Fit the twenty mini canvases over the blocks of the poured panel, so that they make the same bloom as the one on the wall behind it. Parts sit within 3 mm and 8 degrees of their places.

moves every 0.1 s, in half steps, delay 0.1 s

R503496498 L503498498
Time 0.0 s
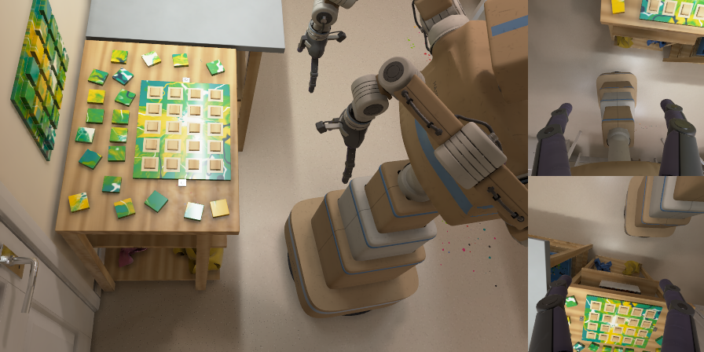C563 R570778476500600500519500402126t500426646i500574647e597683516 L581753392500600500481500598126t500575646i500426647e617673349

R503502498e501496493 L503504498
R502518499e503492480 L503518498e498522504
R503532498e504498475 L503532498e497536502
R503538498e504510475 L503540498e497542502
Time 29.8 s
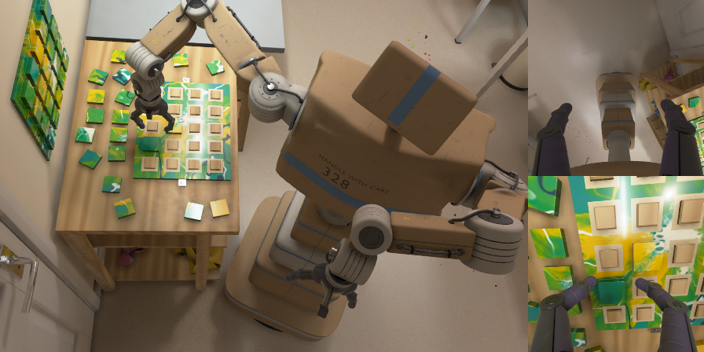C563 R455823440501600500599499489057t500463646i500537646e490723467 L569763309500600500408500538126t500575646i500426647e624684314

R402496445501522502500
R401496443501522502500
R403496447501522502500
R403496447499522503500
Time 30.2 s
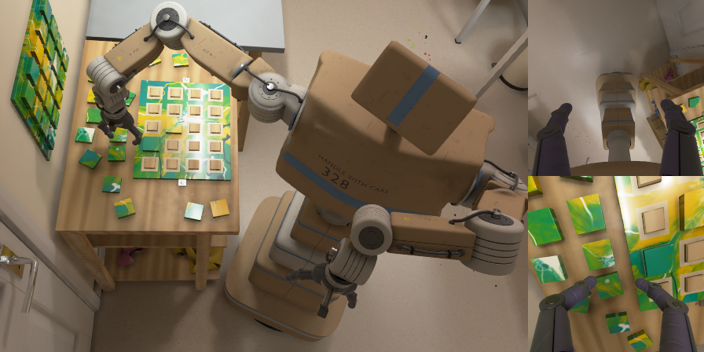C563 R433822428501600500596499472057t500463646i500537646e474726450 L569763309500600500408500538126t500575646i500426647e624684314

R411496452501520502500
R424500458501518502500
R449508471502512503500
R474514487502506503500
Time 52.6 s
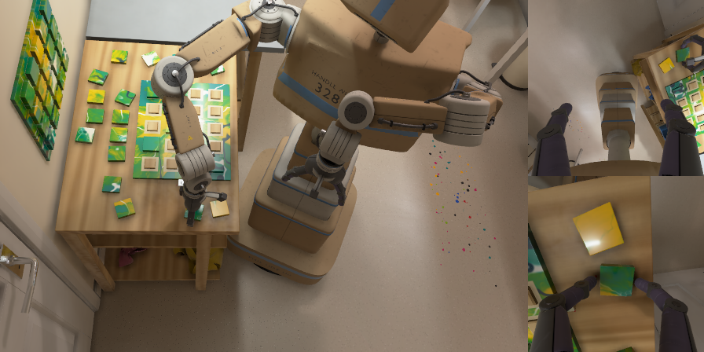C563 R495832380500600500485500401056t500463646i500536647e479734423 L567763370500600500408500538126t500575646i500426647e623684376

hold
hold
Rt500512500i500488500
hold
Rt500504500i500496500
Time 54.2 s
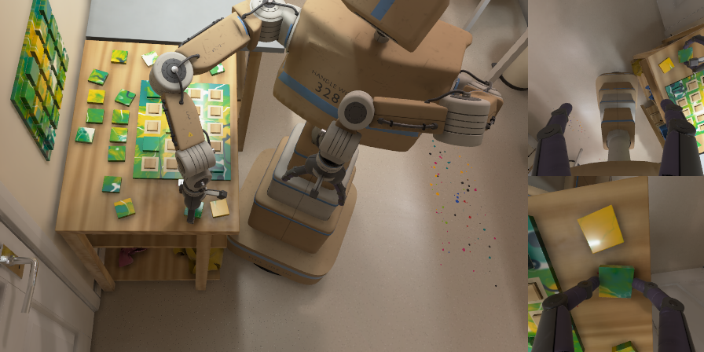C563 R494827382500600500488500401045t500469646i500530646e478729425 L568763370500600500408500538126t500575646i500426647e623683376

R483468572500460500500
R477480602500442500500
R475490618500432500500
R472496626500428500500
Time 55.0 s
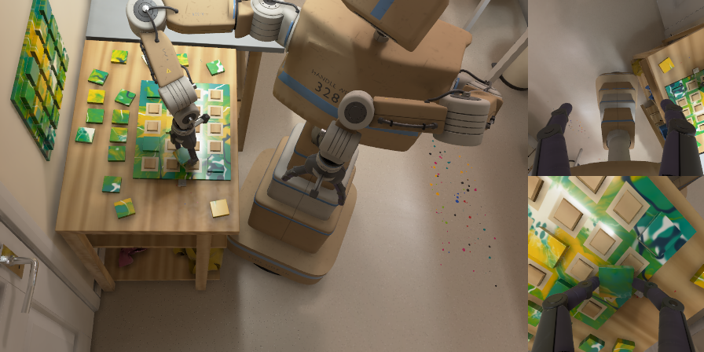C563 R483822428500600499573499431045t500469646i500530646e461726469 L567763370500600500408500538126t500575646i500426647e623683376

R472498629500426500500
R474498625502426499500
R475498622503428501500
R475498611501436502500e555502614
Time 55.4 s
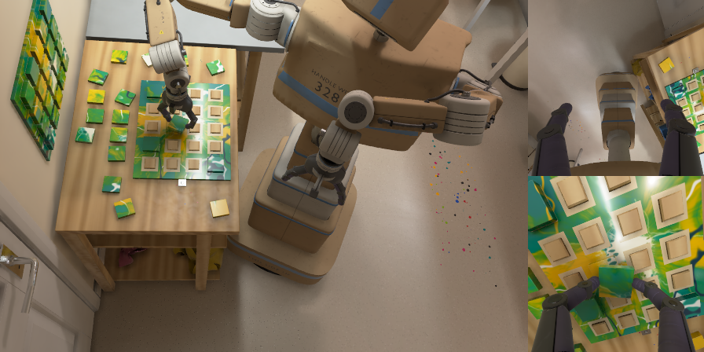C563 R477823455501600499598499478045t500469646i500530646e468731503 L567763371500600500408500538126t500575646i500426647e623683375

R481502584501450502500
R487506554502468503500
R495510524501484502500
R500510509
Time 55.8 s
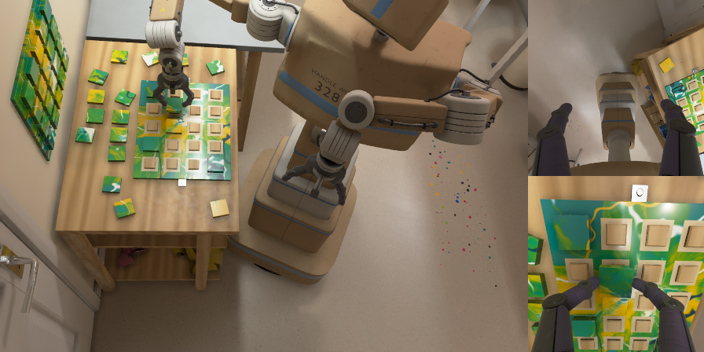C563 R473824468500600499600500504045t500469646i500530646e475730515 L568763370500600500408500538126t500575646i500426647e623684375

R501506502501500502500
R503500501
hold
hold
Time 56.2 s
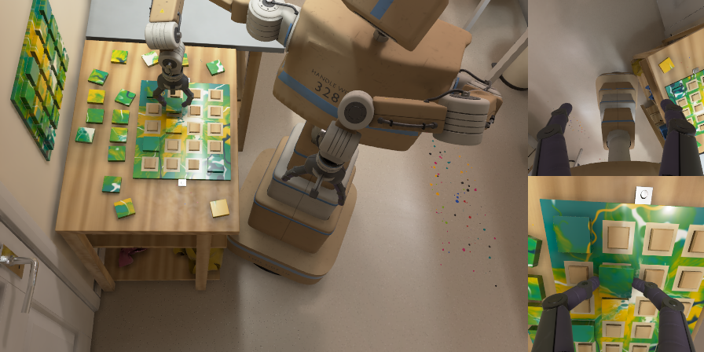C563 R473826468500600500600500504045t500469646i500530646e475730514 L567763370500600500408500538126t500575646i500426647e623684376

R502506499
R502514496
R502516499
R503512501
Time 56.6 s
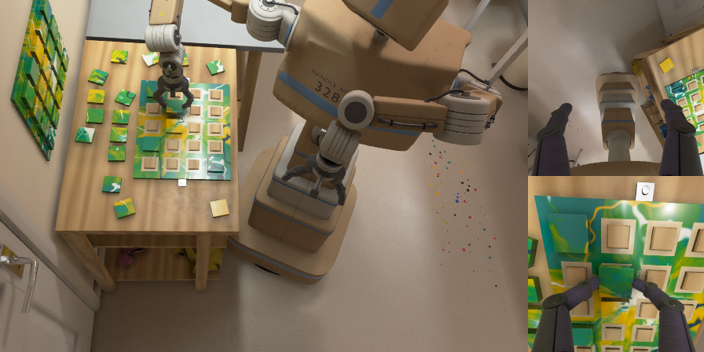C563 R473828467500600500600500504045t500469646i500530646e474730513 L567763370500600500408500538126t500575646i500426647e623684376

R503508501
R503504501
hold
hold
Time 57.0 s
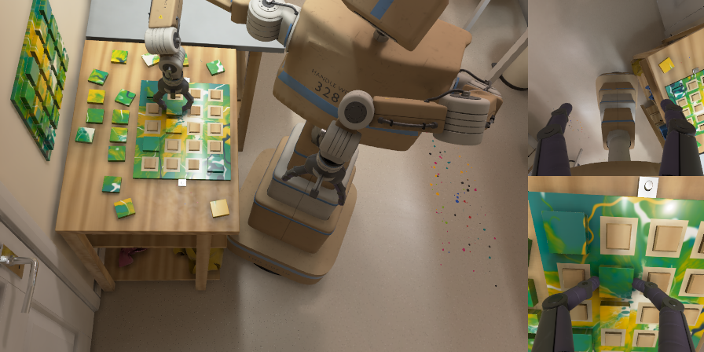C563 R473830467500600500600500504045t500469646i500530646e473730512 L567763370500600500408500538126t500575646i500426647e623684376

hold
Rt500506499i500492498
Rt500501500i500499500
Rt500498500i500502500
Rt500496500i500504500
Rt500496500
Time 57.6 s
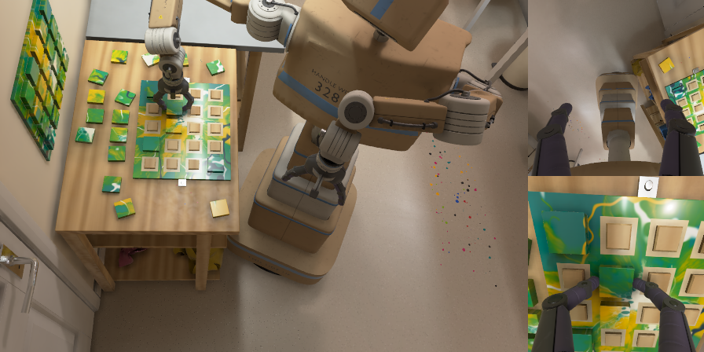C563 R473830467500600500600500504048t500468646i500532646e473730512 L567763370500600500408500538126t500575646i500426647e623684376

Ri500503500
hold
hold
R503488501
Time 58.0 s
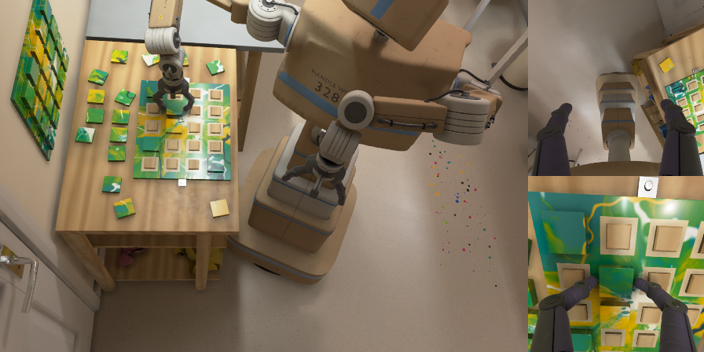C563 R473830468500600500600500504055t500464646i500535646e473730512 L567763370500600500408500538126t500575646i500426647e623684376

R503474501
R495464503500502500500
R481462511
R456470520500506500500
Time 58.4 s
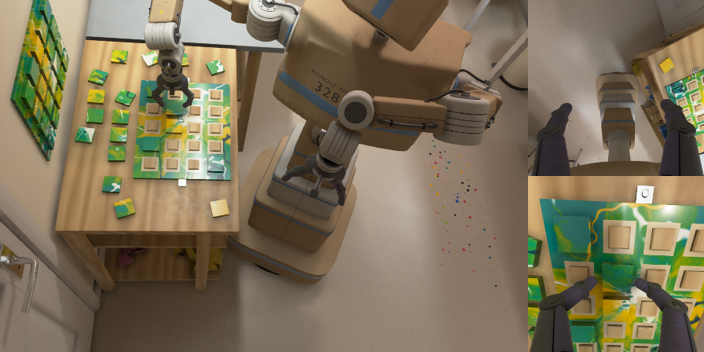C563 R471824468500600500600500504055t500464646i500536646e476729515 L567763370500600500408500538126t500575646i500426647e623684376

R426484532500510500500
R405494540500512500500
R397498545500514500500
R393498547501514502500
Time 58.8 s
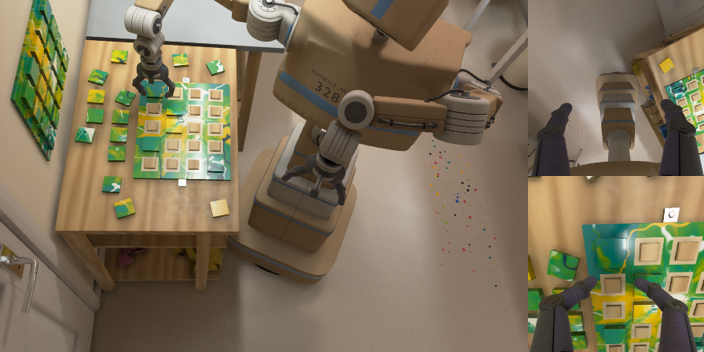C563 R455822475501600499600499496055t500464646i500536646e477728517 L567763370500600500408500538126t500575646i500426647e623684376

R393498547501514502500
R393498547501514502500
R390496549501514502500
R399496545502514503500
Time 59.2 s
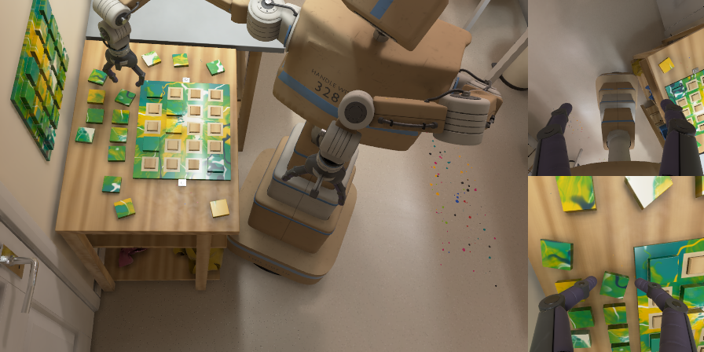C563 R432823485502600499599498486055t500464646i500536646e473727511 L567763370500600500408500538126t500575646i500426647e623684375

R411498541502512503500
R423500534501510502500
R443506525502508503500
R460512515502506503500e485548421
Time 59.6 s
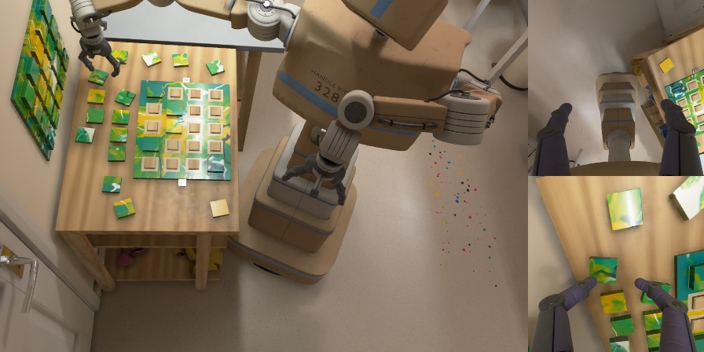C563 R413823493502600498597498477055t500464646i500536646e465731493 L567763370500600500408500538126t500575646i500426647e623683375

R482514508e494538453
R495512503e500524479
R504508502e502512495
hold
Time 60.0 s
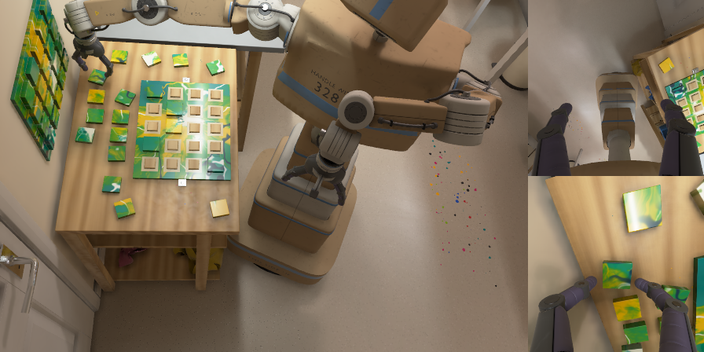C563 R409827494501600499597499475055t500464646i500536646e463738483 L567763370500600500408500538126t500575646i500426647e623683375

hold
hold
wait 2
R509494500
hold
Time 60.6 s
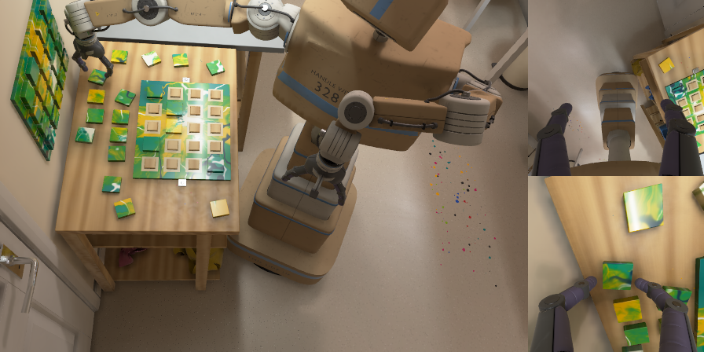C563 R409827494501600499597499475055t500464646i500536646e463738483 L567763370500600500408500538126t500575646i500426647e623683375

hold
hold
R509506500
R511518499501500502500
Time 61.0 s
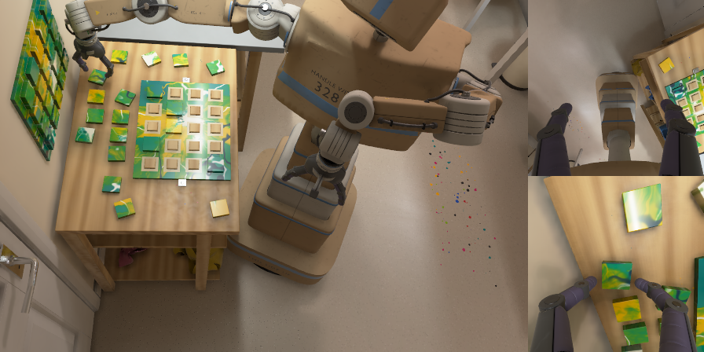C563 R409827494501600499597499475055t500464646i500536646e463738484 L567763370500600500408500538126t500575646i500426647e623683375

R508520502
R505514502
R506508499
R506504499
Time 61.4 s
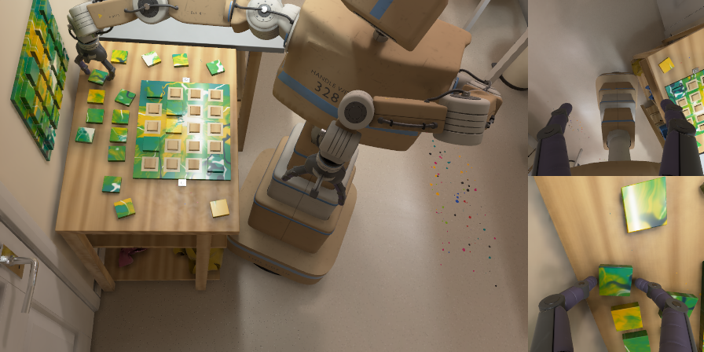C563 R409831494500600500597500475055t500464646i500536646e463739485 L567763370500600500408500538126t500575646i500426647e623683375

hold
hold
hold
Rt500512500i500489500
Ri500488500
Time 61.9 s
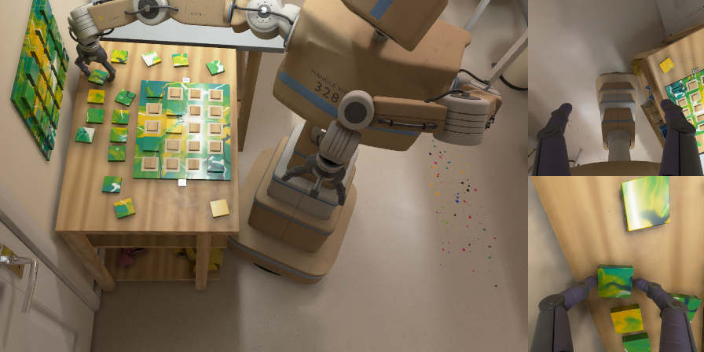C563 R410832494500600500597500475054t500464646i500535646e463739485 L567763370500600500408500538126t500575646i500426647e623683375

Rt500507500i500493500
Rt500501499i500494499
Rt500506498i500488497
Rt500510497i500483496
Ri500485496
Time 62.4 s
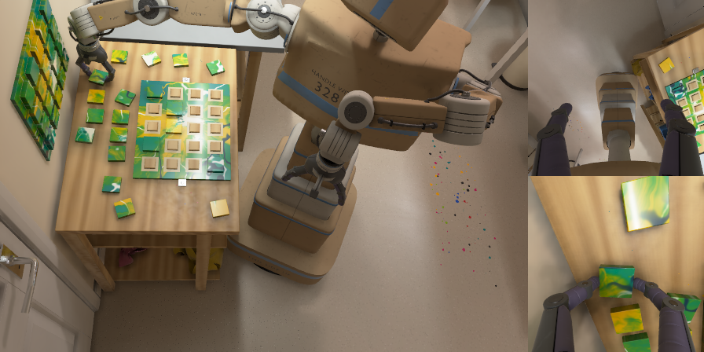C563 R410832494500600500597500475045t500469646i500531646e463739485 L567763370500600500408500538126t500575646i500426647e623683375

Rt500512497i500482496
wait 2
R505480502
R507464501500502500500
R518454492500508500500
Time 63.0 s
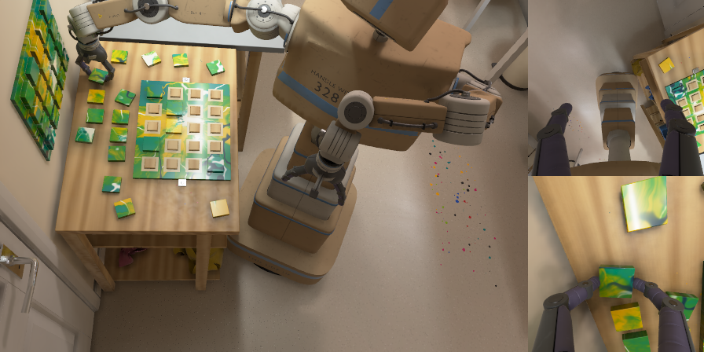C563 R410829494500600500597500475045t500470646i500531646e463737486 L567763370500600500408500538126t500575646i500426647e623683375

R538456481500512500500
R563466469499518498500
R579478457499526498500
R591488449500532500500
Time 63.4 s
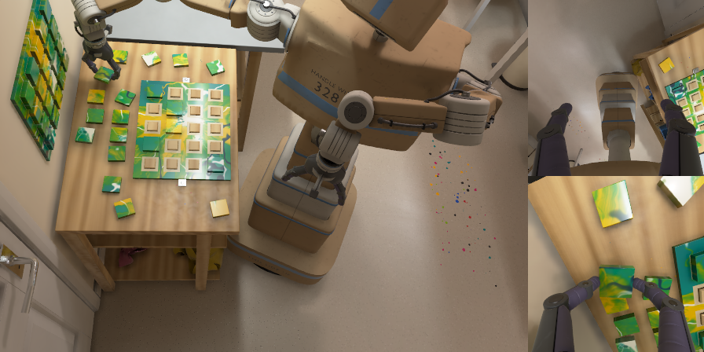C563 R420823488500600500592500462045t500470646i500531646e468728502 L568763371500600500408500538126t500575646i500426647e623683375

R603494439500538500500
R612496434499540498500e519502538
R614496433498542497500e510508522
R614498433498542497500e504508507
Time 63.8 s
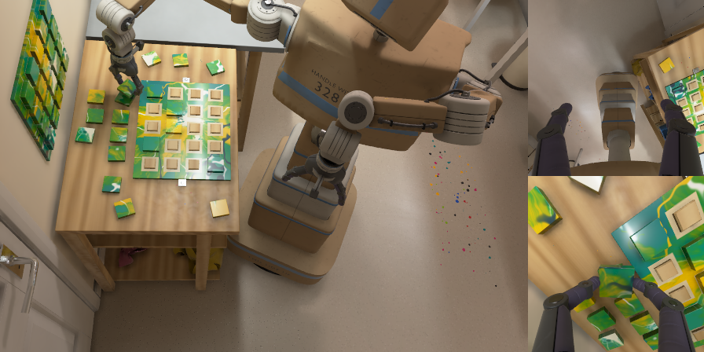C563 R442822474499600500578501437045t500470646i500531646e473728511 L568763370500600500408500538126t500575646i500426647e623684375

R613500436498542497500
R615500435499542498500
R617498434499542498500
R617498434498542497500
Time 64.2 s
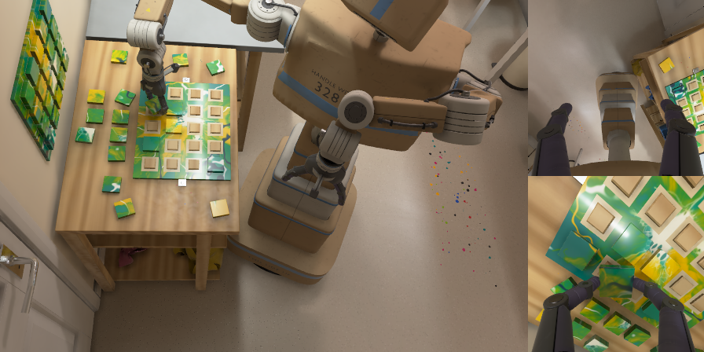C563 R465822461498600500555501417045t500470646i500531646e471728507 L567763370500600500408500538126t500575646i500426647e623684376

R615500435500540496500
R614500438500540496500
R616498437500542496500
R595498449498534497500e477510382
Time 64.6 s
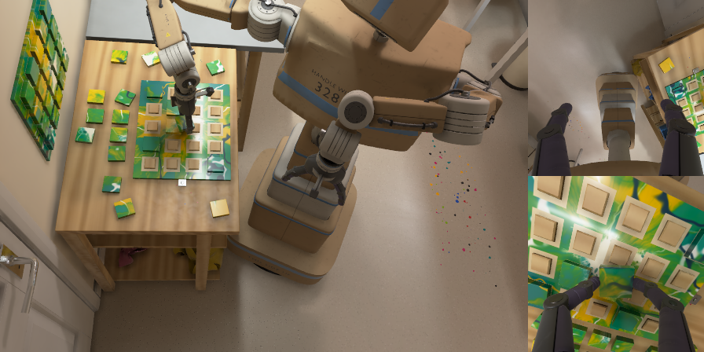C563 R486822449499600500532501405045t500470646i500531646e464730493 L567763370500600500408500538126t500575646i500426647e623684376

R563498469499522498500
R539496483499514498500
R535498485500512496500e502498451
R538500481500510496500e503464427
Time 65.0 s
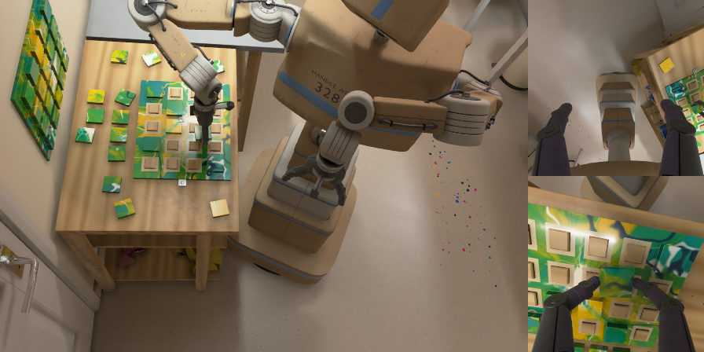C563 R498822442500600500517500401045t500470646i500531646e461732473 L567763370500600500408500538126t500575646i500426647e623683376

R533498481501510497500e507434407
R525496484501510502500e520422401
R524500486501512502500e526446412
R530506488500512500500e523486434
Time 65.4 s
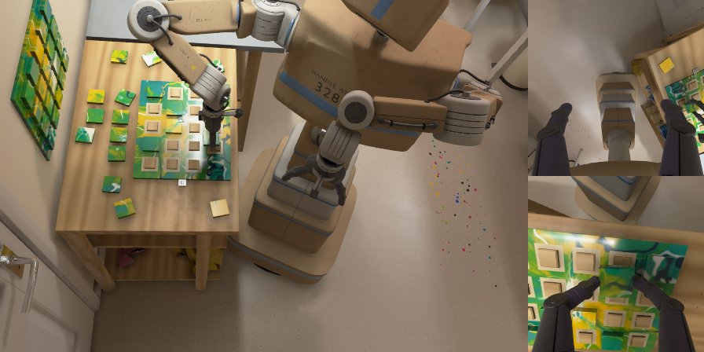C563 R505823437500600500508500400045t500470646i500531646e465718449 L568763370500600500408500538126t500575646i500426647e623684376

R526508492499508498500e511512466
R512510498e500524491
R504506500e496516505
R503502501500500500500e498508504
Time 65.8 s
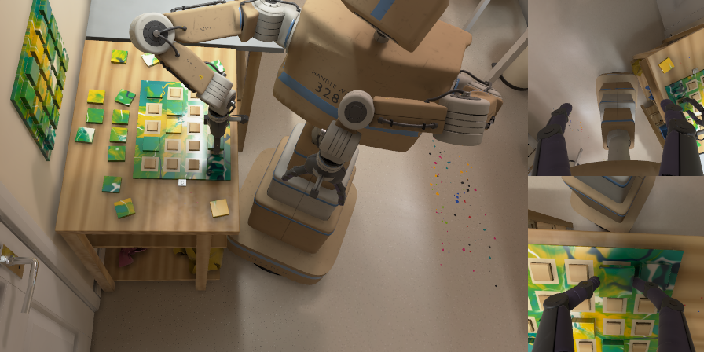C563 R508825436500600500504500400045t500470646i500531646e467720444 L567763370500600500408500538126t500575646i500426647e623683376

Re498506504
hold
hold
hold
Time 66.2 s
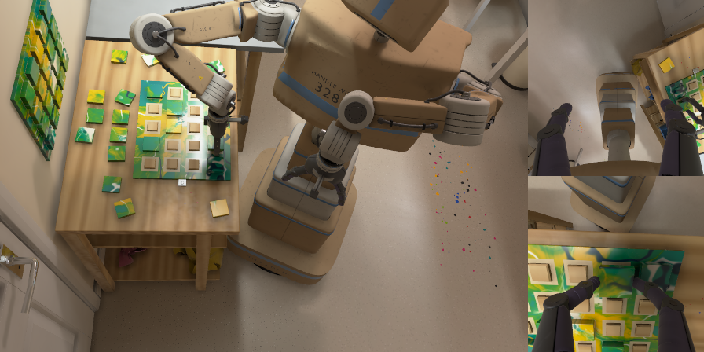C563 R508825436500600500504500400045t500470646i500531646e466722445 L567763370500600500408500538126t500575646i500426647e623684376

hold
hold
R499498503
hold
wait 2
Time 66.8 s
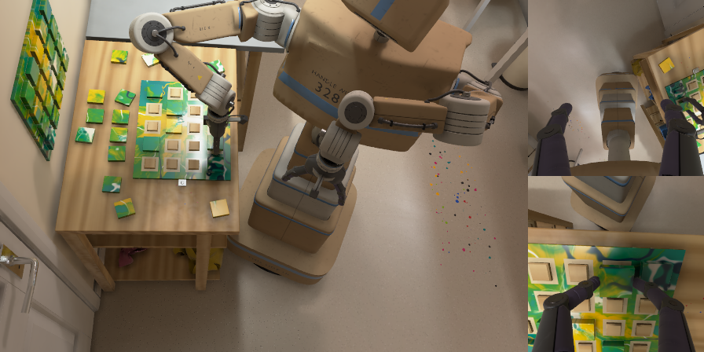C563 R507825436500600500504500400045t500470646i500531646e466722446 L567763370500600500408500538126t500575646i500426647e623683376

R503506501
R503516501
R503518501e498522504
R503514501e495524507
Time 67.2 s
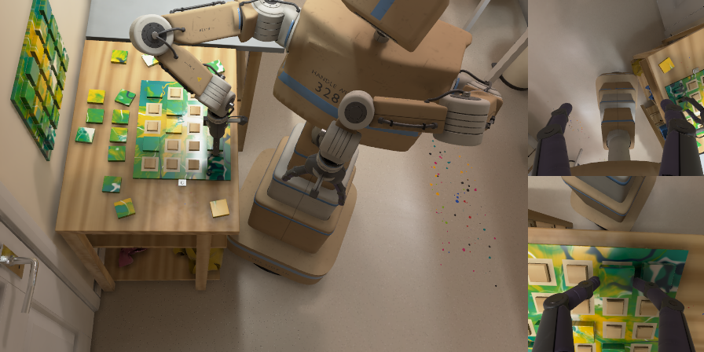C563 R507828436500600500504500400045t500470646i500531646e466725446 L567763370500600500408500538126t500575646i500426647e623684376

R503508501e496522509 Le497502502
R504504502e499516510
Re497506506
hold
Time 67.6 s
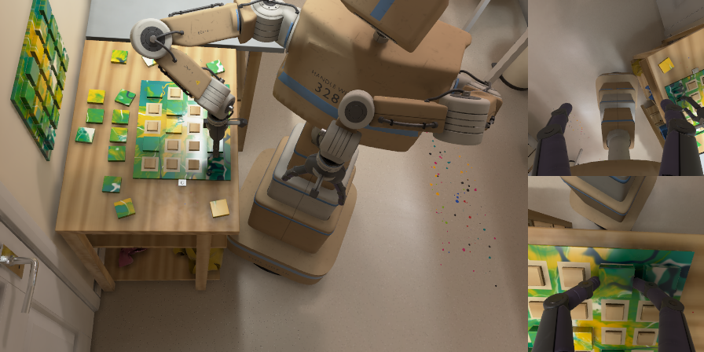C563 R508830436500600500504500400044t500470646i500531646e465728447 L567763370500600500408500538126t500575646i500426647e623683376

hold
Rt500509498i500487497
Rt500503499i500495499
Rt500499500i500501500
Rt500497500i500503500
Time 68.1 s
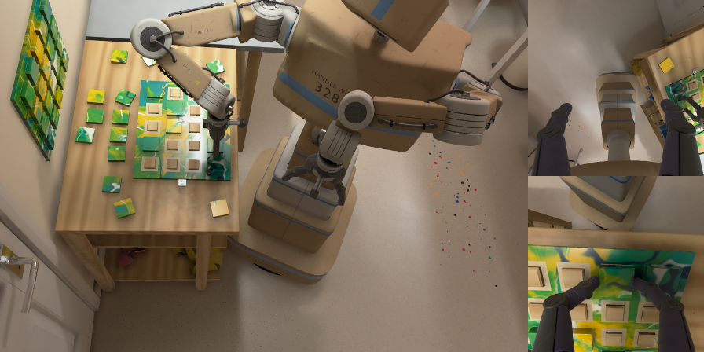C563 R508830436500600500504500400046t500469646i500531647e465728447 L567763370500600500408500538126t500575646i500426647e623684376

Rt500497500i500504500
Ri500503500
R502498499i500503500
Ri500504500
R502496499
